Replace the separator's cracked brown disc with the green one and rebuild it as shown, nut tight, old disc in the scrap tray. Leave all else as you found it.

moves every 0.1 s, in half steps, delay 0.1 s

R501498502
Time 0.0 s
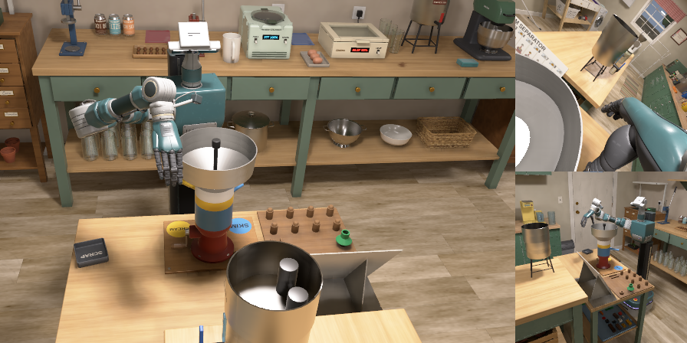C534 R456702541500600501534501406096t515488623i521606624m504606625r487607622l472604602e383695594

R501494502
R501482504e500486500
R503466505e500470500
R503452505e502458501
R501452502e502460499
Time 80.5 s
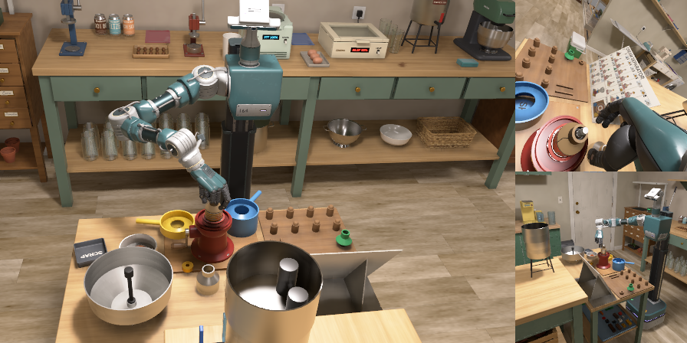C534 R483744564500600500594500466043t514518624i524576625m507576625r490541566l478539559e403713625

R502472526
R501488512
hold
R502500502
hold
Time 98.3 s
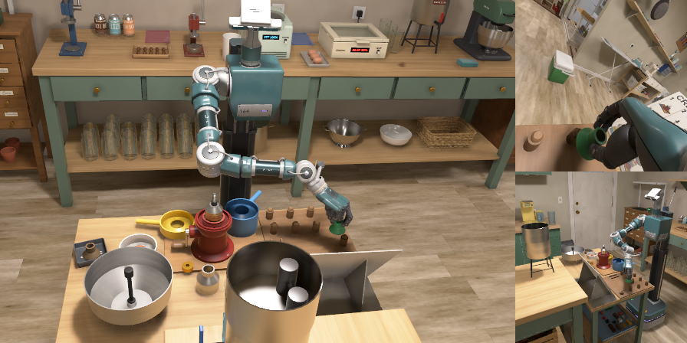C534 R589775586519598491589479458023t515525624i524563625m507564625r490542556l478542551e475731604

R405452490500498502500
R405454490i499494498r500501500
R407454490
R407452490
R407452490502500502500
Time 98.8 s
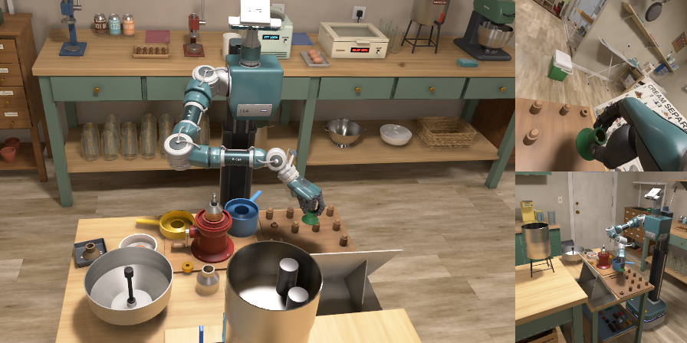C534 R563763582519598491589479459023t515525624i524563625m507564625r490543556l478542551e449724602

R405454490e414456516
R407454490
R407452490
R407452490
R407454490
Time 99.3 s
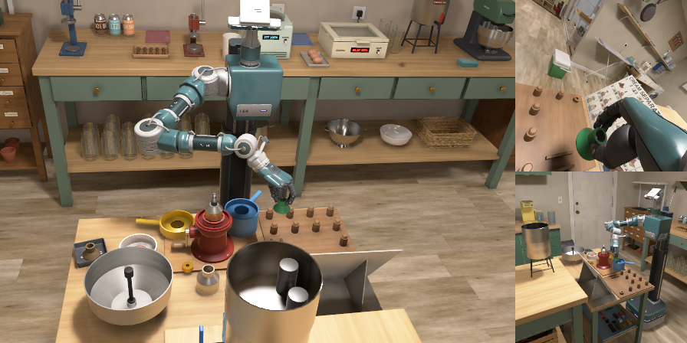C534 R537750579518598492589480459023t515525624i524563625m507564625r490543556l478542551e426714607

R407454490502500502500
R407452490
R407454490
R407454490
R407452490e449474554
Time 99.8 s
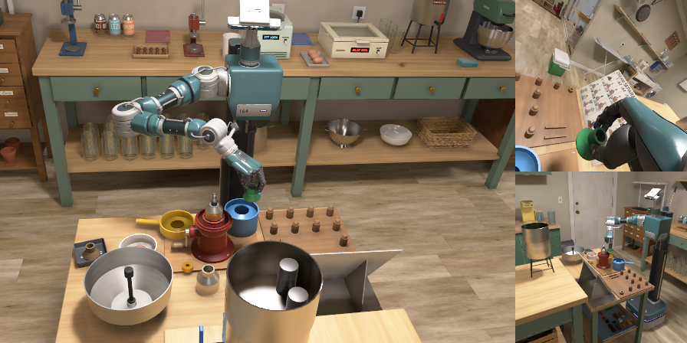C534 R511737575518598493589481458023t515525624i524563625m507564625r490543556l478542551e406706620

R407452490e453476554
R413466490502500502500e457482552
R422490491
R446522493
R476560498
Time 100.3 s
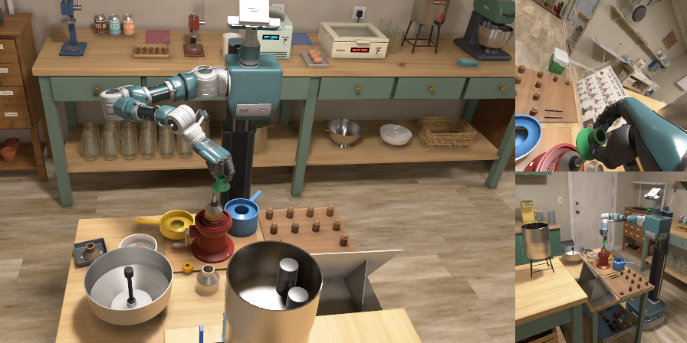C534 R487728572517598493589481459023t515525624i524563625m507564625r490543556l478542551e394701634

R496572500
R502560502
R504536502
R504516504
hold
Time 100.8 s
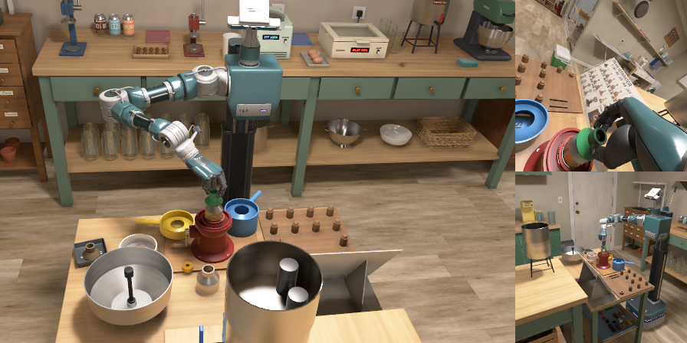C534 R483743571517598494589482458023t515525624i524563625m507564625r490543556l478542551e393704637

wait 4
R504496502
hold
hold
hold
R502514502
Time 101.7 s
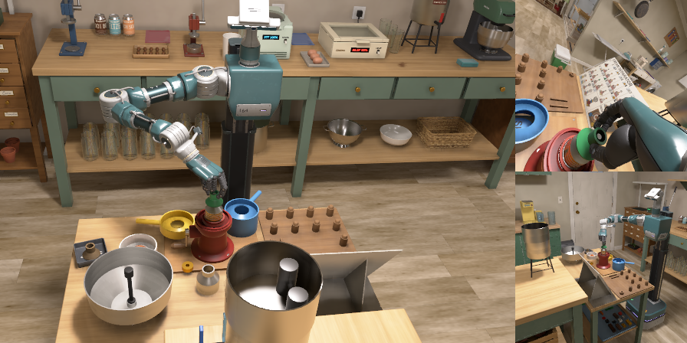C534 R484743571517598493589482458023t515525624i524563625m507564625r490543556l478542551e393704637

R502528502498500502500
R502530502
R502524502500500502500
hold
R502504502
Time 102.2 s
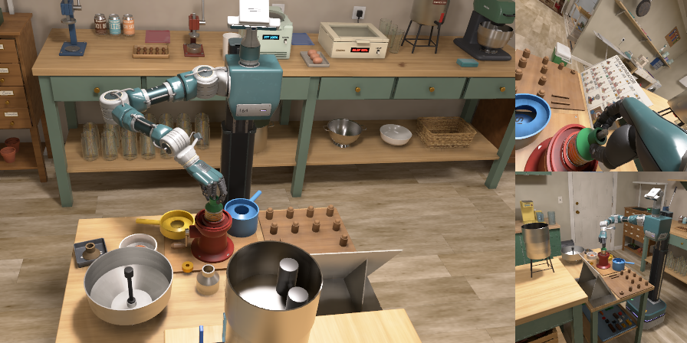C534 R484749571516598493589483459023t515525624i524563625m507564625r490543556l478542551e393706637

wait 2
Rt502510498i499496499m499495498
Rt501503500i500499500m500498500
Rt500499500i500501500m500501500
Rt500499500i500501500
Rt500498500i500502500m500502500
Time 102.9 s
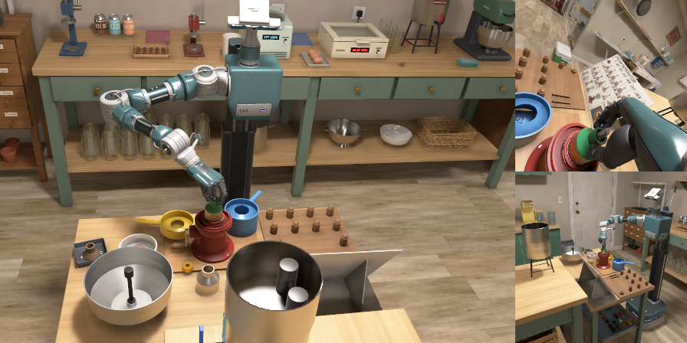C534 R484749571516599493589483459025t515524625i524564626m507565626r490543556l478542551e393706637

Rt500498500i500502500m500503500
Rt500495500i500506500m500507500r500499501l500499501
Rt500497500i500507500m500505500r500499502l500500503
Rt500499500i500505500r500498506l500499504
Rt500501500r500499504l501497504
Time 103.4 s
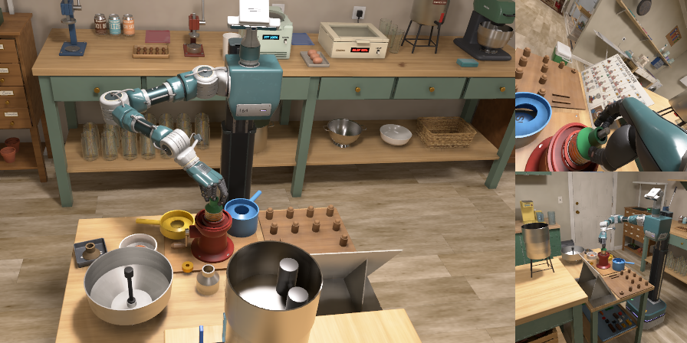C534 R484749571516599493589483459035t515520625i524569626m507572626r490542557l478541552e393706637

R502494502t500500499i500502500m500502500r500499507l501498505
R502474502t500494500i500508500m500507500r500499505l500500503
R502454500t500492500i500509500m500509500l500501503
R503458484500498502500l501500502
R503480464502496504500r500500501l501500501e519496470
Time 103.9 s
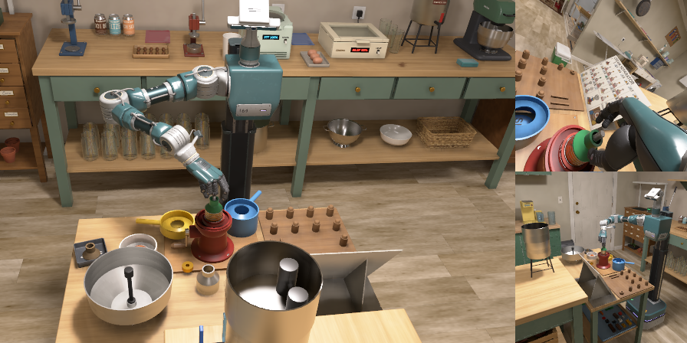C534 R483744571516598493589483459046t515516624i524578626m507578626r490540565l478540558e393705637

R503518442503496506500l501499501e530506456
R502554428503496508500e538520451
R503574424503496510500
R503576424503496510500
R503574424501496510500
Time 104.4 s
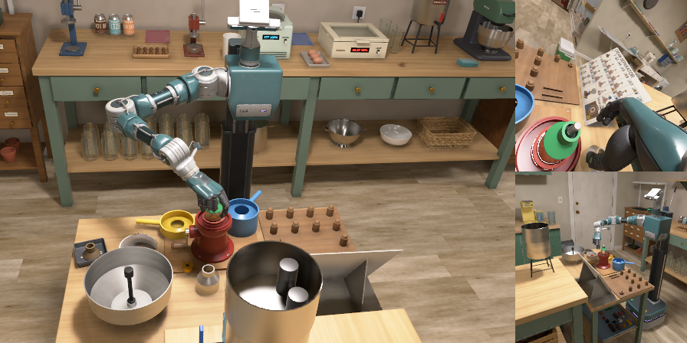C534 R484752555510599496592489462053t515513624i524581626m507581626r490540566l479539560e402708625

R503574424501496508500
R502572428501496508500
R502566432501496508500
R503552446501498508500
R501536464499498506500
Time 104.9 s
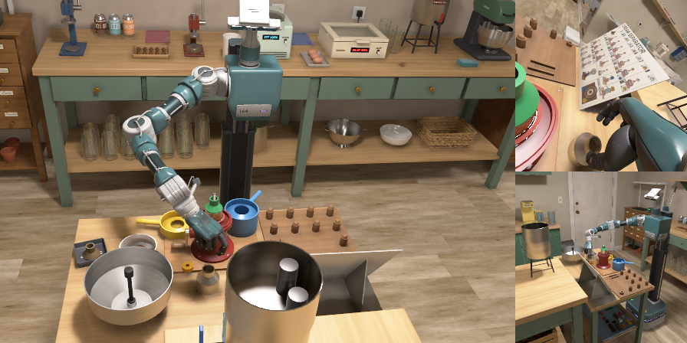C534 R484772535503600500594498465053t515513624i524581626m507581626r490540566l479539560e420716612

R501516484
hold
hold
hold
R500516500t500501500m500499500e511502493
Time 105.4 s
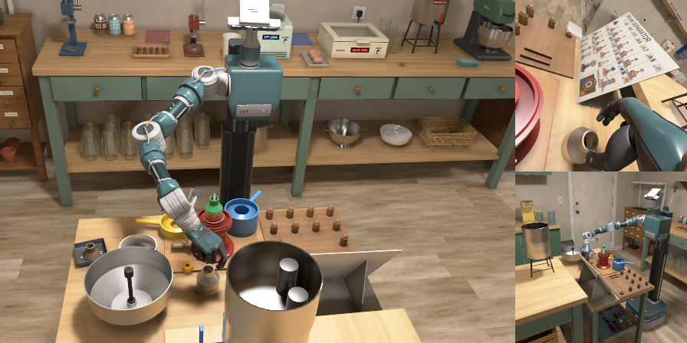C534 R484777530500600500594500466053t515513624i524581626m507581626r490540566l479539560e426718609

R498534498t500505500i499497500m500497499r500500499l500500499
R498538500t500502500i500498500r500501500l500500499
R502532502t500505499i500497499m500497499r500500499
R502520502t500501500i500498500m500498500r500500501l500500501
R502510502t500504500i500495500m500496500
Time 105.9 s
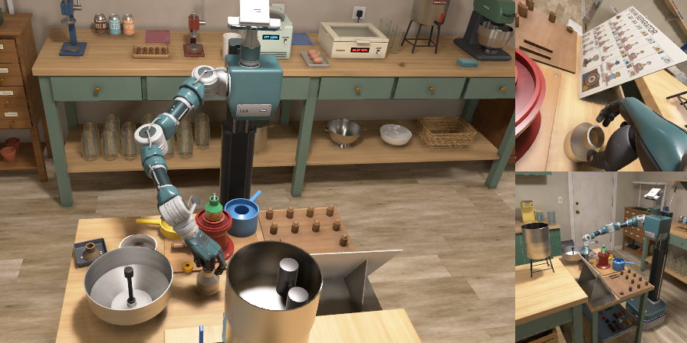C534 R483784529500600500594500466047t515516624i524578625m507578625r490541566l479539559e428721608

Rt500503500m500496500
Rt500504500i500495500m500496500
Rt500504500i500495500m500496500
Ri500495500m500496500
Rt500504500i500495500m500496500
